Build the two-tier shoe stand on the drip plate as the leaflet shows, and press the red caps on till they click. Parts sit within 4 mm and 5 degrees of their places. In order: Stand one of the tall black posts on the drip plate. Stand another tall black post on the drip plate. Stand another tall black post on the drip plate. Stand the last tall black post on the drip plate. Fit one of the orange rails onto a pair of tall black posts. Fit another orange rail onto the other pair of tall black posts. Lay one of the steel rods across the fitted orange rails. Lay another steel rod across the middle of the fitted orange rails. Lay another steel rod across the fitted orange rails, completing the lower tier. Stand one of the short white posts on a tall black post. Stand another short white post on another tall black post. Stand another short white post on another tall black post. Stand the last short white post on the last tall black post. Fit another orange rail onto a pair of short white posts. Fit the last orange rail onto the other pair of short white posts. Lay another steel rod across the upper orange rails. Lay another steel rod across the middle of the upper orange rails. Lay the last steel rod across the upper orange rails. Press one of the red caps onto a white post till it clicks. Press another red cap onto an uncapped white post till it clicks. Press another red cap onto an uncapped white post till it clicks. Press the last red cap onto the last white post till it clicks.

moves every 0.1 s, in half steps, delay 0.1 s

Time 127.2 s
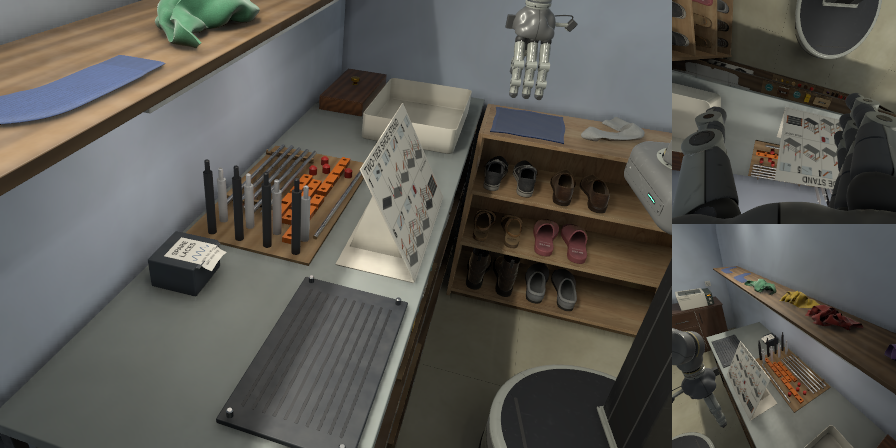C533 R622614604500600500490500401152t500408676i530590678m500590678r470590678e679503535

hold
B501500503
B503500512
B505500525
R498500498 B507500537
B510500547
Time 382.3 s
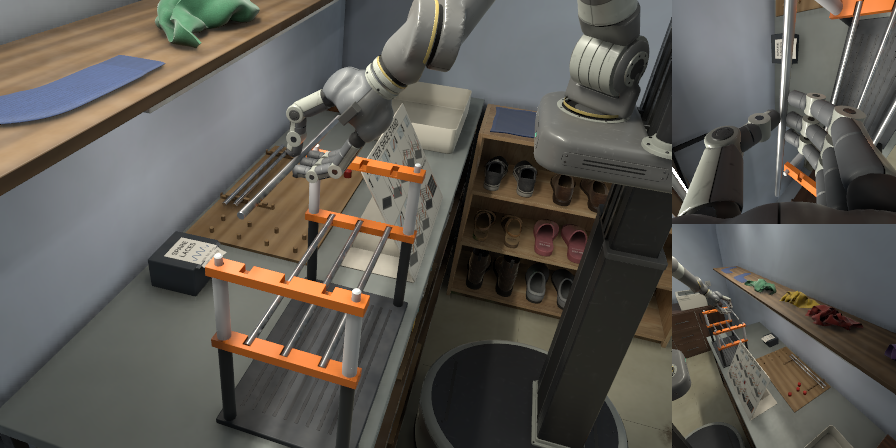C533 R490605452440577520573564475006t500483675i530513677m500513677r470512677e593503499

R501546473501500497500
R500538489
R501524497
R502514499
hold
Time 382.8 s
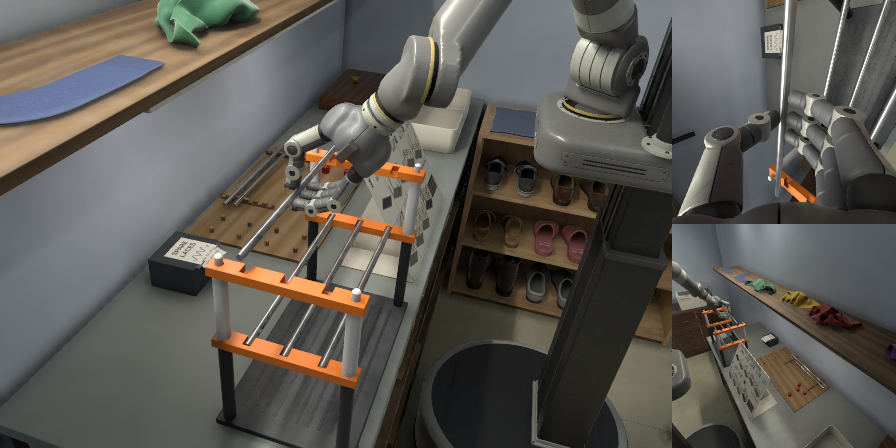C533 R491614448441578521574563475006t500483675i530513677m500513677r470512677e589507494

hold
hold
hold
hold
R502508504504498498500
R503516507505496498500
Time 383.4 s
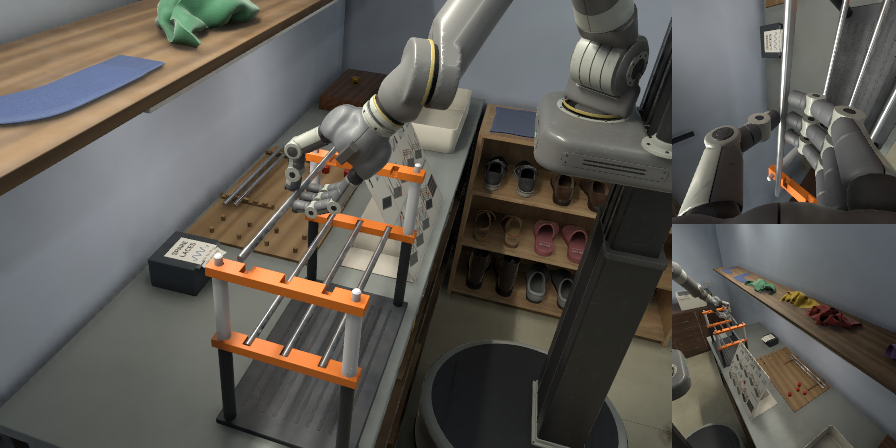C533 R491614448441578521574563476006t500483675i530513677m500513677r470512677e589508494

R501520506
R499518503502500499500
R499512494
R498504490
R499504494498500501500
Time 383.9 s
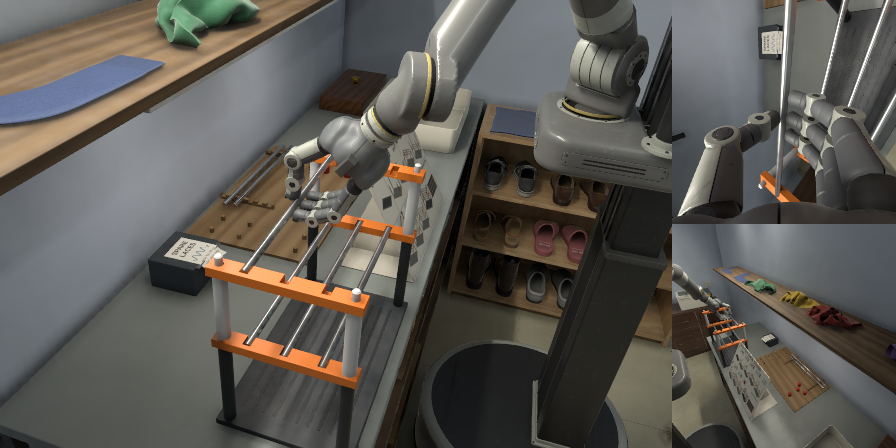C533 R490618447441578522575563478006t500483675i530513677m500513677r470512677e587510492

R500506500496500502500
R502508504
R502508504496498502500
R501506502
hold
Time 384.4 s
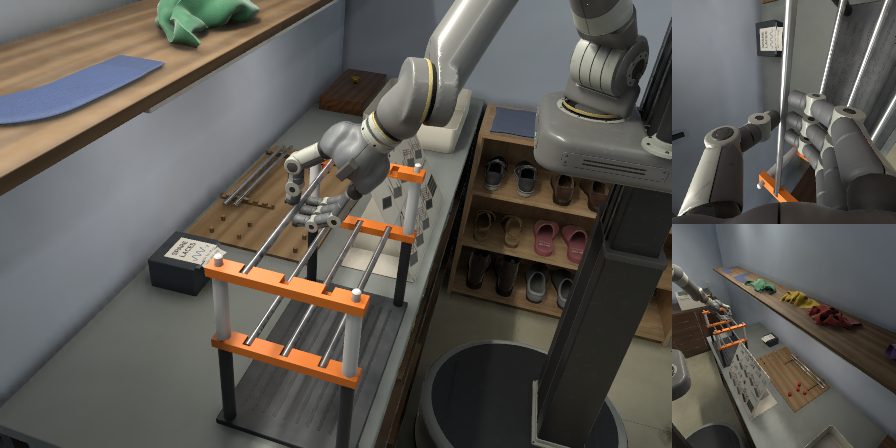C533 R491620448440578519574563477006t500483675i530513677m500513677r470512677e588509493

hold
Rt500504499i500497499m500497499r500498499
R502498499t500501500i500500501m500500501r500499500
Rt500499500i500502500m500502500r500502500
R504496498t500497500i500503500m500503500r500503500
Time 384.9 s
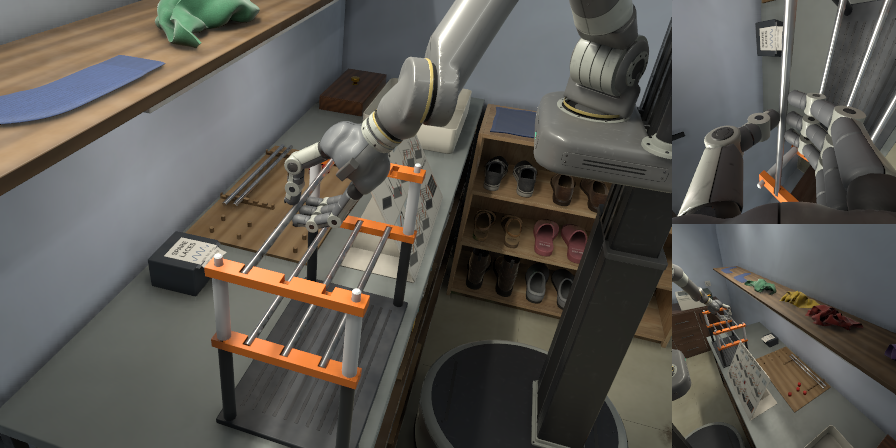C533 R491620447440578519574563477008t500482676i530514678m500514678r470513678e588509493

R512486497t500496499i500504499m500504499r500504499
R520474496t500496500i500504500m500504500r500504500
R530462493i500505500m500505500r500506500
R534454494r500505501
R534456507t500498501m500503501
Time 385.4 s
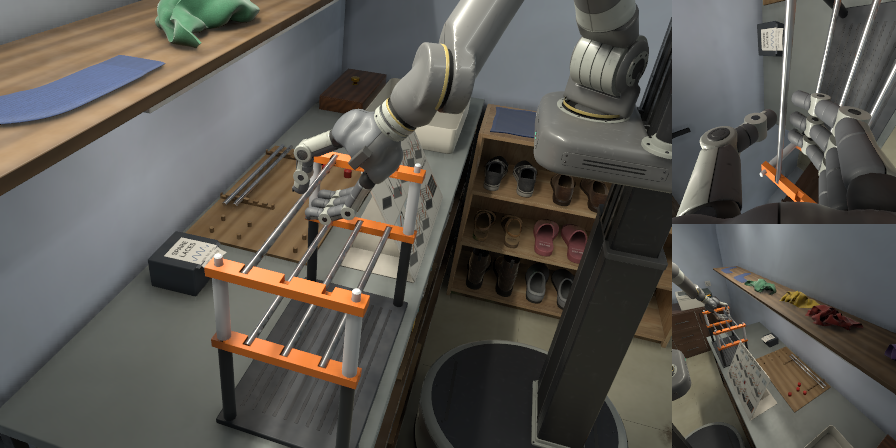C533 R497612446440578519574563477018t500478675i530520677m500519678r470520677e593504495

R531460526499502498500
R527466551
R521472574498500496500t500499500i500501501m500501500r500501500
R515482594
R509488605497500497500
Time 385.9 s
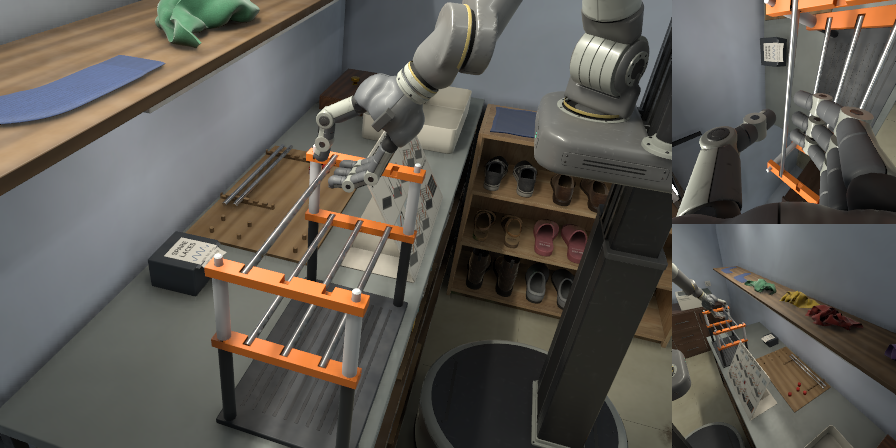C533 R503604462441579518575561476021t500476676i530522678m500521678r470521678e602495507

R504496609496500495500
R503500610498500495500
R500506609498500495500
R497508606
R493514608498500496500
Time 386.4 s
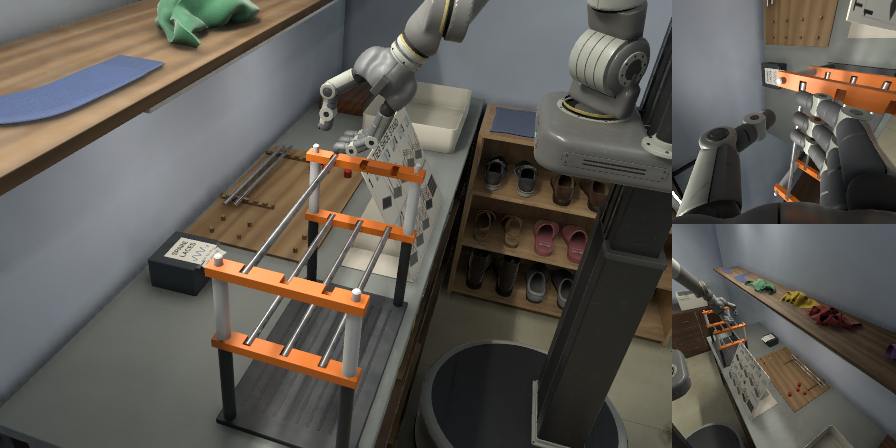C533 R504605491444581515577558475022t500476676i530522678m500522678r470522678e611488521

R490520607498500496500
R485528605498500496500
R481532602498500496500
R480540598
R476544596499500498500
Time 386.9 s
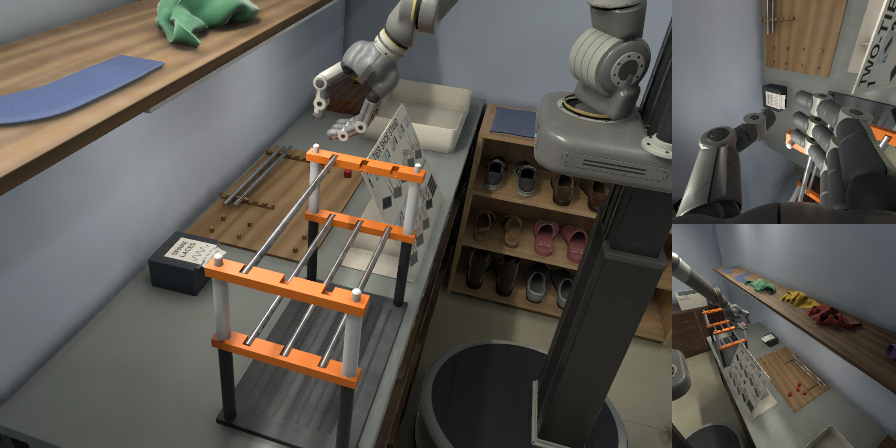C533 R500613520446583514579555474022t500476676i530522678m500522678r470522678e608489528

R476548594498500496500
R473550593
R471552593
R472552591499500498500
R471552589
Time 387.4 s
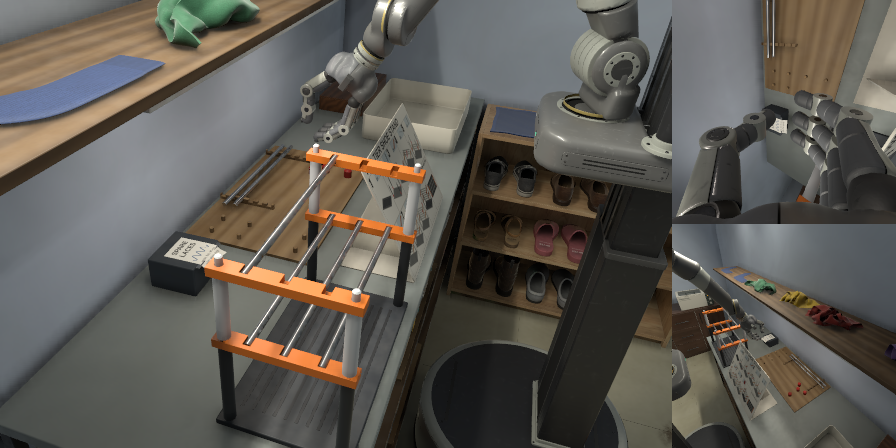C533 R492627545449585513581553473022t500476676i530522678m500522678r470522678e594495536

R470552590499502498500
R470554590
R470554590499500498500
R469554588498500496500
R470554590
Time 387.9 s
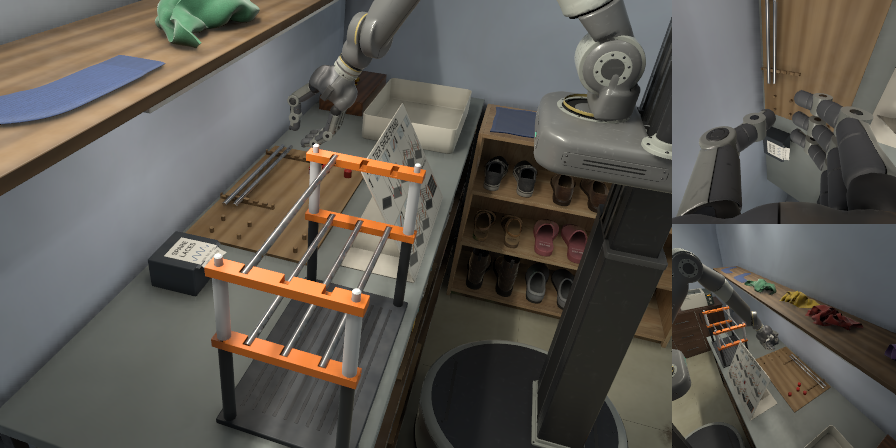C533 R484642570451586513582550472022t500476676i530522678m500522678r470522678e580506554

R469554588499500498500
R466554583501500497500
R464556586500500496500e479570590
R463556586498500496500
R461556585498500495500
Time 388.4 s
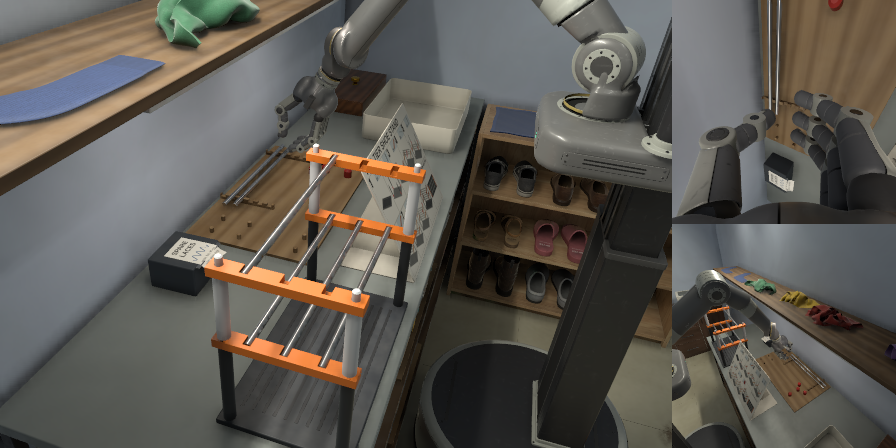C533 R475658594455588512584547472022t500476676i530522678m500522678r470522678e574525580

R459558581499500494500
R456560578500502491500
R454560570500502491500
R459560555499500494500
R468558540500500496500
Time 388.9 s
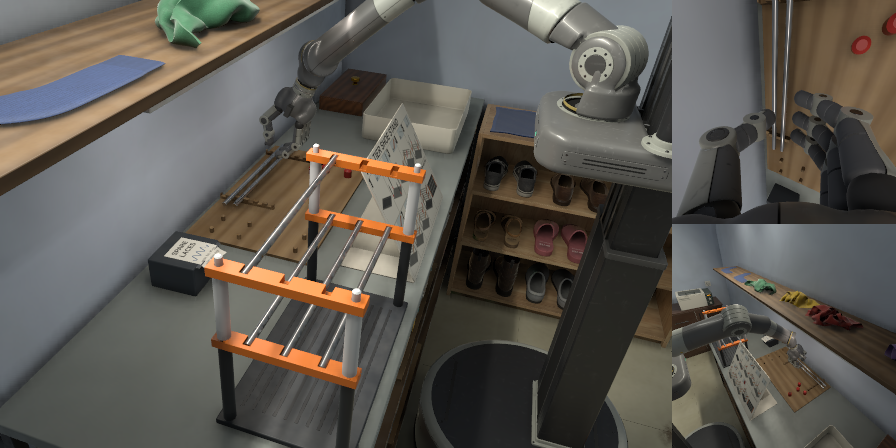C533 R463675614463592511587539471022t500476676i530522678m500522678r470522678e570554596

R477548523501502497500
R486536508501500497500
R491522500
R497512499
R500506500
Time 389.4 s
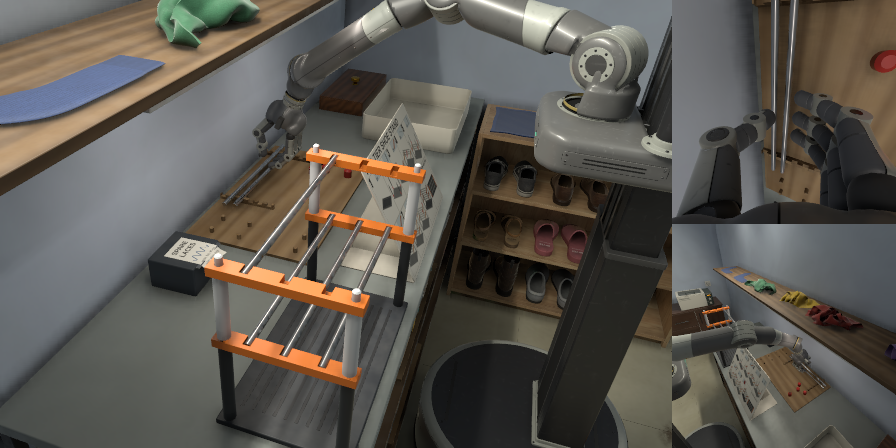C533 R460684618465593511588537471022t500476676i530522678m500522678r470522678e566566596

hold
hold
hold
R497514499t500501500i500499500m500499500
R495530502501500502500t500504499i500497499m500497499r500498500
R495538502t500503500i500496500m500496500r500497500
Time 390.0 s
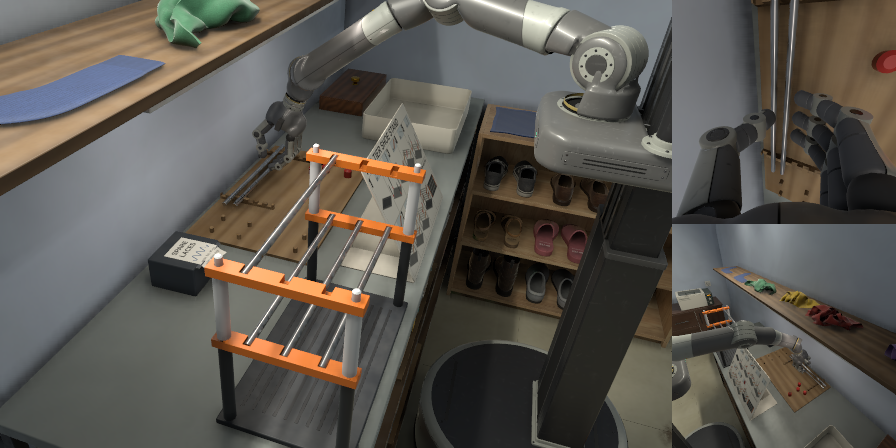C533 R460686618465593511588537471021t500476676i530521678m500521678r470522678e566569596

R495534502503502501500t500503499i500498499m500498499r500499499
R494528501t500506498i500496499m500497499r500497499
R494526501t500501500i500499500m500499500r500499500
R495522502t500504499i500498500m500498500r500498500
R497518503t500507498i500496499m500496499r500496499
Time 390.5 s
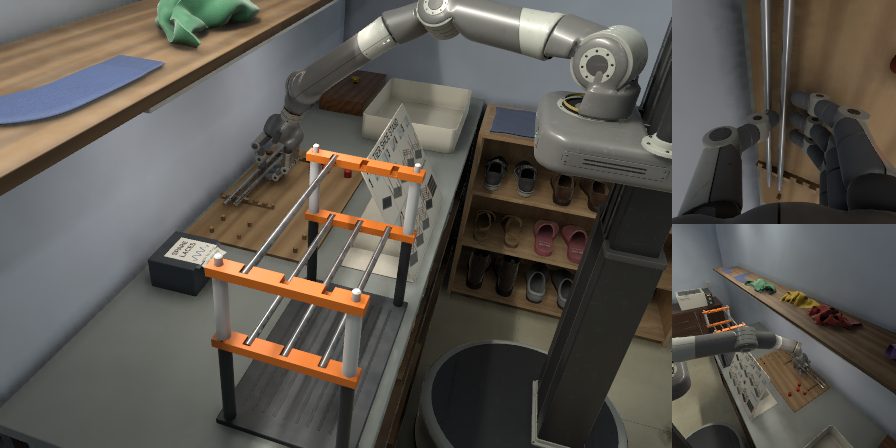C533 R458695618464593512588538470013t500481675i530517678m500518677r470519677e563577594

R496514502t500499500i500500501m500501500r500501500
R498516501t500502500i500499500m500499500r500499500
Rt500496502i500502501m500502501r500501502
Rt500500501i500501500r500502501
Rt500505498i500499500m500500501r500501500
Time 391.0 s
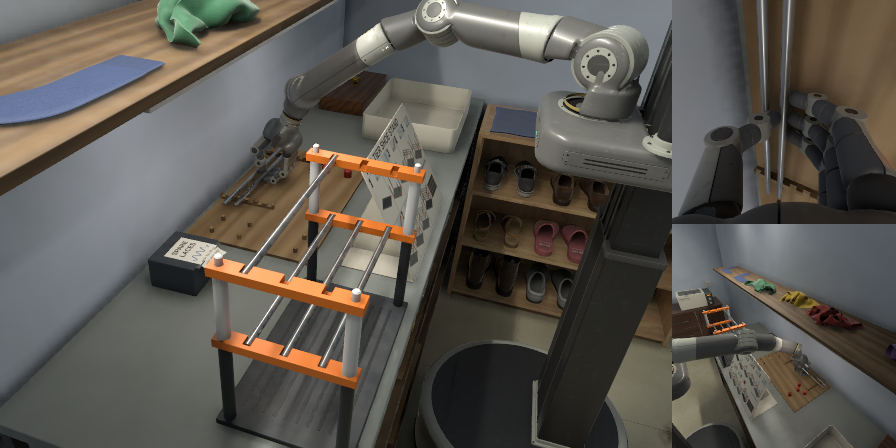C533 R457696619464592513588538470009t500483675i530515677m500515677r470515677e563579594

Rt500508497i500498500m500498500r500499500
hold
Ri500498499
Rt500508497i500497499m500498499r500498500
R500502500
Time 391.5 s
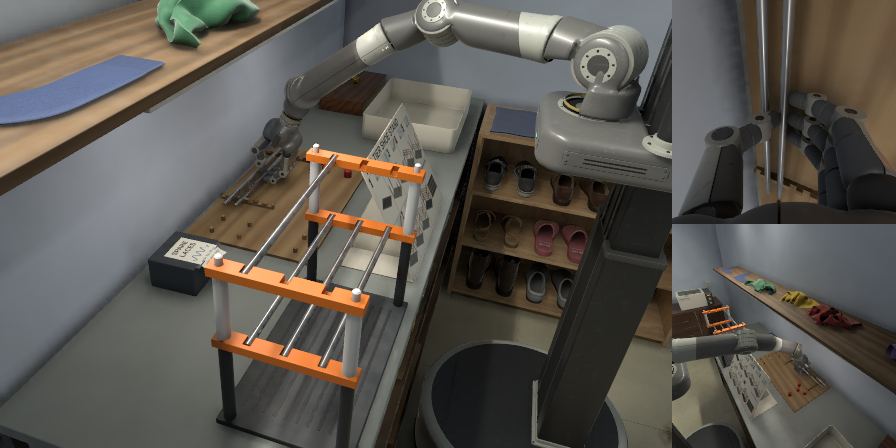C533 R457697619464592513588538470007t500484674i530514677m500514677r470515676e563579594

R500492500
R499482498t500508497i500496499
R500470500m500496499
R500462500
R500458500
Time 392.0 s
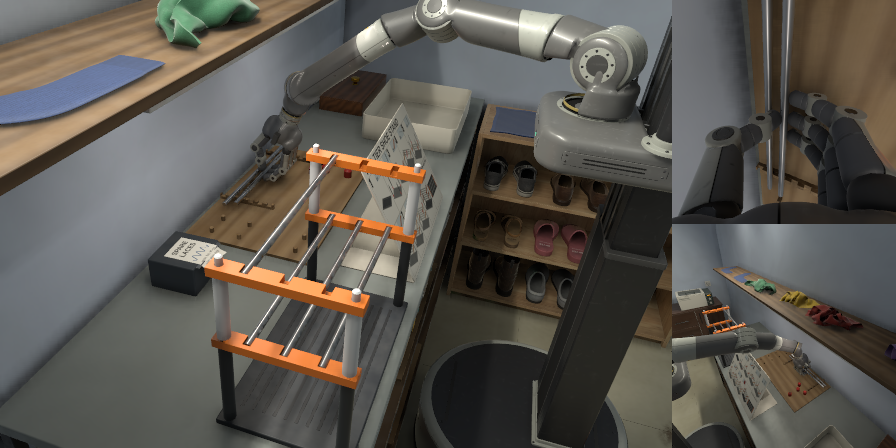C533 R457692619464592513588538471007t500485674i530514677m500515677r470516677e564574595

R500466500
R500476500r500496498
R499490498
hold
R500498500
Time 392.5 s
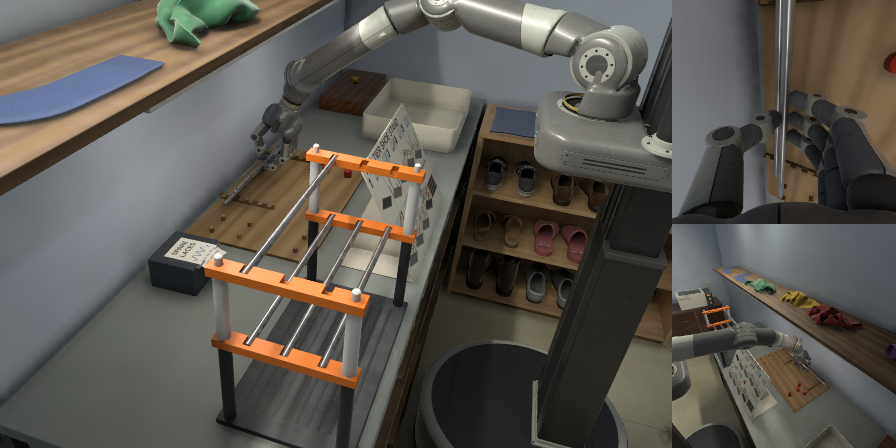C533 R457686619464592513588538470006t500485674i530514677m500515677r470515677e565570595

hold
R502498499
R506492489
R513480475501500502500
R522464455499500503500
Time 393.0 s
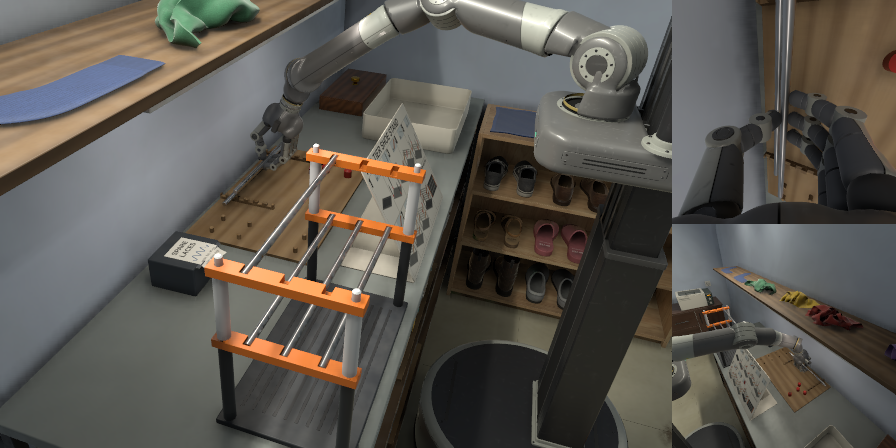C533 R458684617464592513588538471006t500485674i530514677m500515677r470515677e565565595

R529452441500500504500e507410477
R532442429500498504500e506396460
R538438422500500504500e509394450
R539436420500500504500
R539438420502500504500
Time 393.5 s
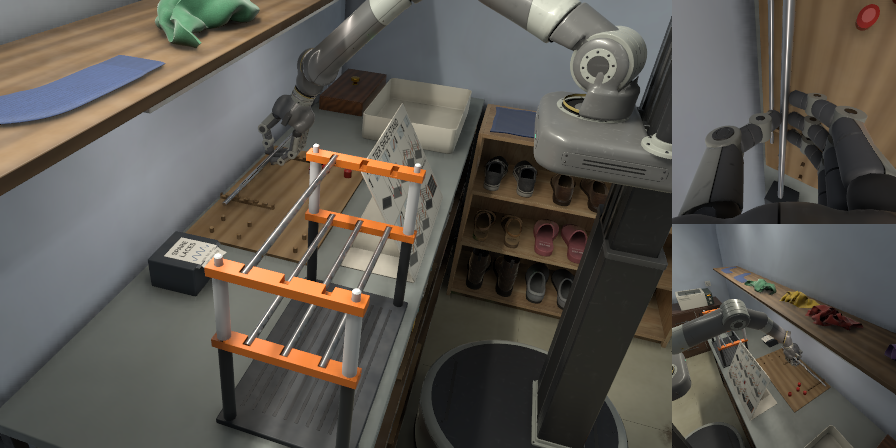C533 R466670599459590513585543471006t500485674i530514677m500515677r470515677e568537583

R536438419502500504500
R534438417499500503500
R534438417499500503500
R533438420501500502500
R531436416501500502500
